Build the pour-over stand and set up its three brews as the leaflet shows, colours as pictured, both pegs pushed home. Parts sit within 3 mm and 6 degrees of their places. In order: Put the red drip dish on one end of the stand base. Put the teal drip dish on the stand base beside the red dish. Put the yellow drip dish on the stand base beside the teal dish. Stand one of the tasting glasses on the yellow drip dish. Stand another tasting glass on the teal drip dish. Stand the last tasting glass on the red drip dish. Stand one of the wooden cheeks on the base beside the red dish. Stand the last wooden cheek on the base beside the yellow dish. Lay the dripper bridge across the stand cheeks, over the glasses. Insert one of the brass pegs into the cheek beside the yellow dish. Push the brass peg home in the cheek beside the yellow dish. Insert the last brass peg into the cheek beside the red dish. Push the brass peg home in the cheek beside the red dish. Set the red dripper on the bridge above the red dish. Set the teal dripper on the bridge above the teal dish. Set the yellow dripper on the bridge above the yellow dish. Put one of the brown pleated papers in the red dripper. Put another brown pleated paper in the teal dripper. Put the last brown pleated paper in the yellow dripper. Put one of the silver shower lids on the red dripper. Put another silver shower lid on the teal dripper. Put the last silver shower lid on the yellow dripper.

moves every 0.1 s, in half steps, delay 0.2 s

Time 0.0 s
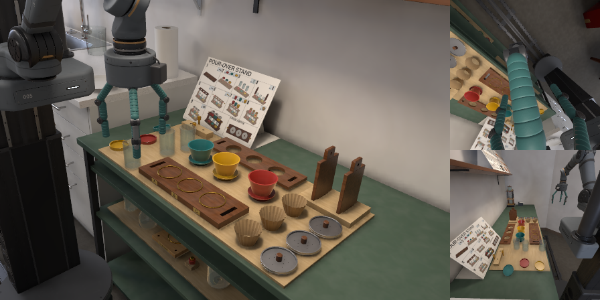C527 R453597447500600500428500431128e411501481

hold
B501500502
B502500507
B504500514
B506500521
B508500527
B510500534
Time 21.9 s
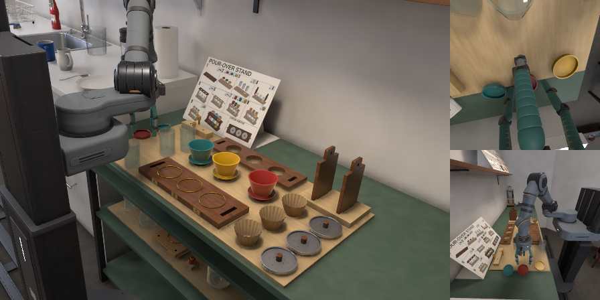C527 R428662610498600502475502403087e433539576

R473468535499476498500
R482496522499486498500
R493518511500494498500
R497524505
R498518500
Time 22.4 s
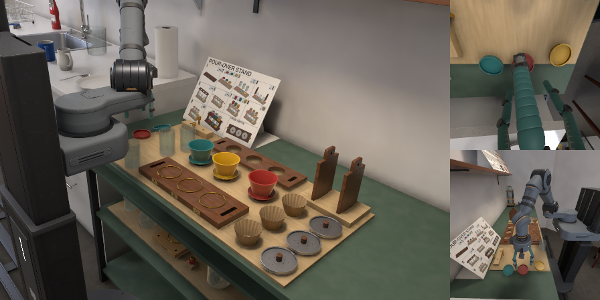C527 R420652619500600500497500400094e427537578

R498510500
R500506500
hold
hold
hold
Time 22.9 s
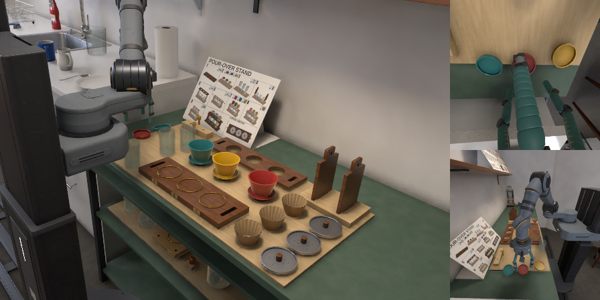C527 R420656620500600500497500400094e427539580

R505522495
R511546490
R510556492
R503554497500500500473
R500548500
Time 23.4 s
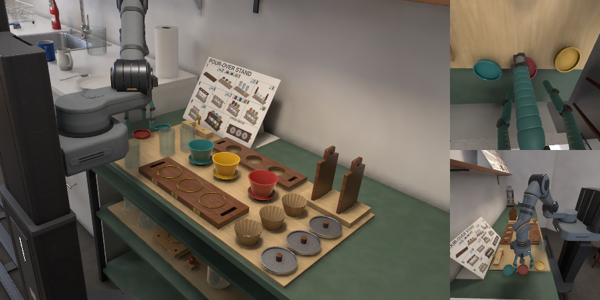C527 R421661619500600500497500400094e427541582

R500538500
R500522500
hold
hold
R500468500
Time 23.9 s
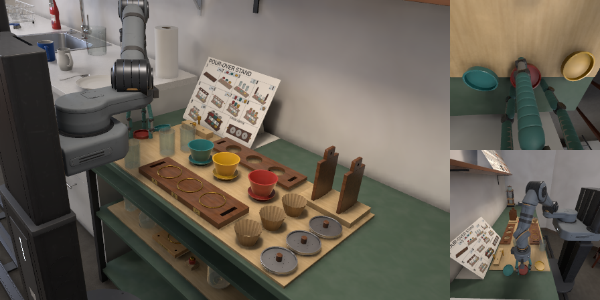C527 R422672618500600500497500400073e426549587

R500432498
R505408489
R512404476
R522416454
R531432433
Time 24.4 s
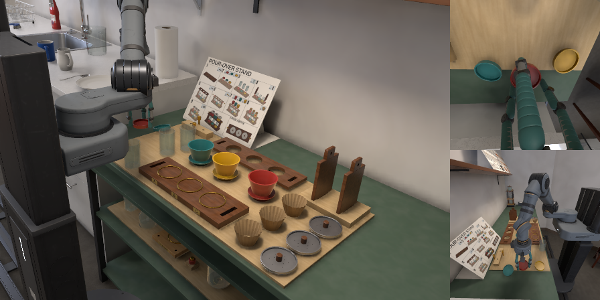C527 R422657617500600501497501400072e428540580

R539456417
R543474408
R544484404
R545486402
R545488402
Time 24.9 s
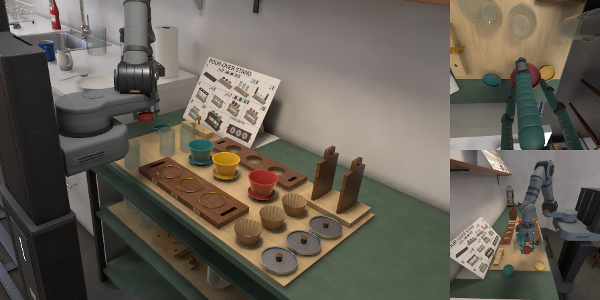C527 R432644597500600502497502400072e435526561

R545488402
R544488404e533486415
R544488404e533492407
R545488402498500501500e530494404
R544490404e526494403
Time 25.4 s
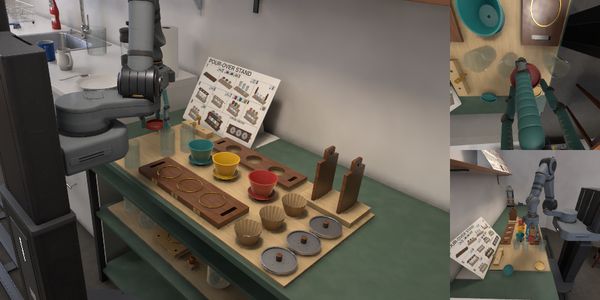C527 R444640571501600501497501400072e444519539

R544490404e519494406
R544496406e515496413
R542518413
R535544424
R522564454
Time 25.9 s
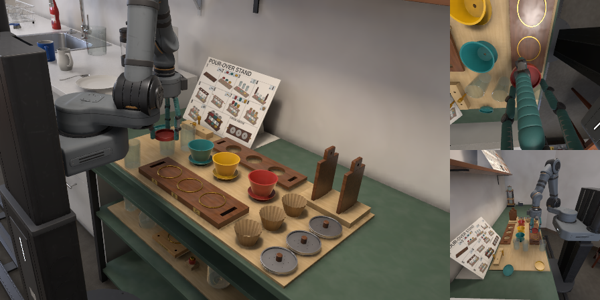C527 R456639546500600501498501400072e450517513

R509570480
R501556494e499550512
R500534498e492540490
R497516497e494524492
R501510502e499508496
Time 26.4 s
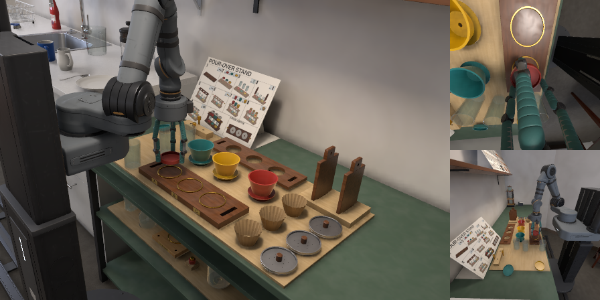C527 R461654537500600499497499400072e454525517

Re500504498
R500502500
hold
hold
hold
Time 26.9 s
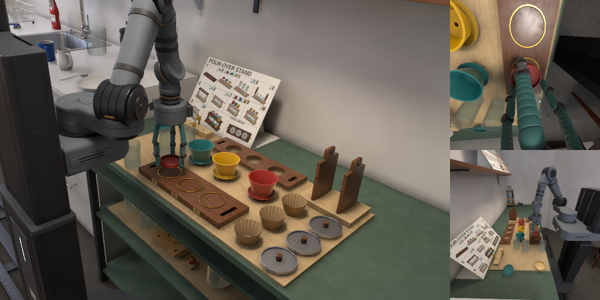C527 R461656537500600500497500400072e453528516

R496518499
R492534498
R494536501
R498526501
R500518500e501514504
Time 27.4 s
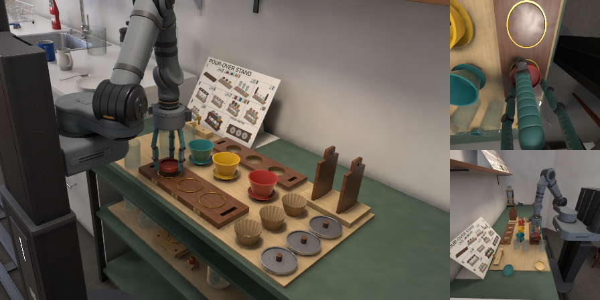C527 R460661537500600500497500400072e454531519

R500514498
hold
hold
R500502500500500500513
hold
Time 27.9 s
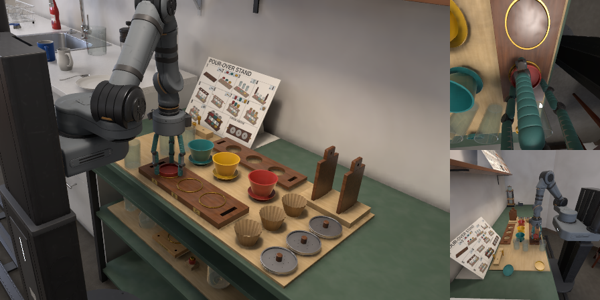C527 R460665537500600500497500400072e455534521

hold
hold
hold
hold
hold
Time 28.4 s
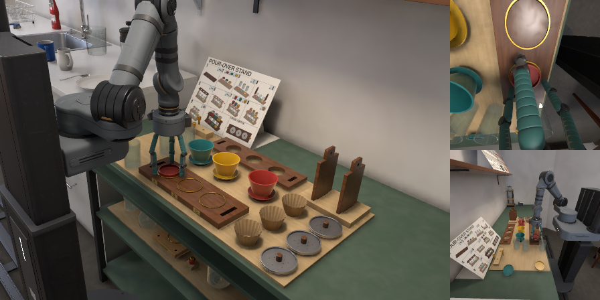C527 R460665537500600500497500400085e455535521

hold
R500464502
R499428504
R496406517
R493406535498500500509
R487428569495500497500
R481456594493500494500
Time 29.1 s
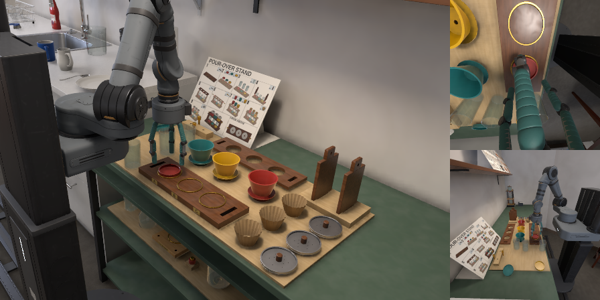C527 R459655537500600501497501400085e451526513

R478482606491500494500
R477498610491500494500
R477506612493500494500
R477508612495500495500
R477508612496498493500
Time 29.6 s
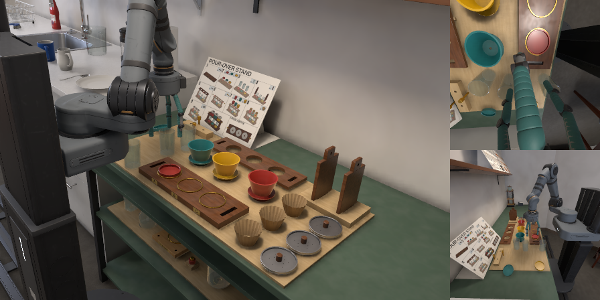C527 R454641561504600495497495400094e448525525

R477506612496498493500
R477506612496500493500
R477508610496500493500e478548591
R477508610496498493500
R479506610498498493500
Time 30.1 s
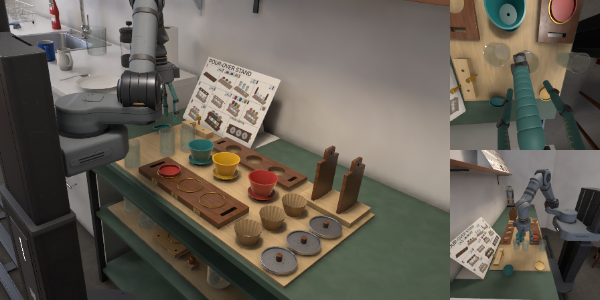C527 R448643588509599489497489401094e444535553

R479506612498500493500
R479508610496500493500
R478514608496498493500
R479522602496498493500
R486544575
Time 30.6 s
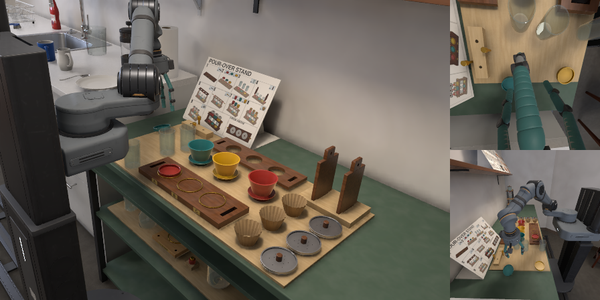C527 R442644618514598483496484401094e436550580

R494564542
R501556515
R503534505
R500520500
R500512500
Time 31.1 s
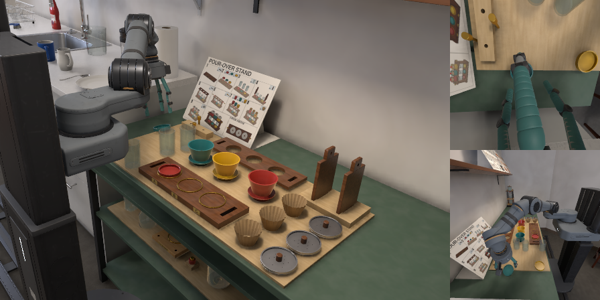C527 R437656637518596480496480402094e429566597

R502506500
R502502500
hold
hold
R504526501
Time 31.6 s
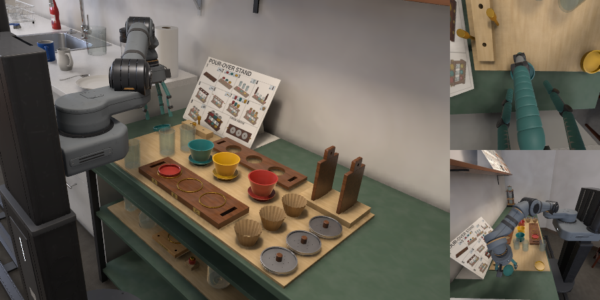C527 R437659637518596481496481402094e429567597

R508554502501500502473
R507562504
R503548503
R500528500
hold
